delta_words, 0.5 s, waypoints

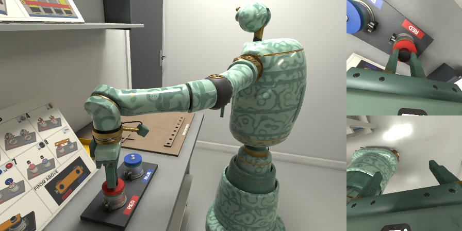R 357 564 1418, 0 100 0, 22 0 97, 110. L -150 386 472, 0 100 0, 12 0 -99, 27. Base. Camera 1331, 1 39 92, 100 -3 0

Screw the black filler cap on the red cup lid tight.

R right 0 L right 1 down 2 tipaway 0 open 12 B500500500
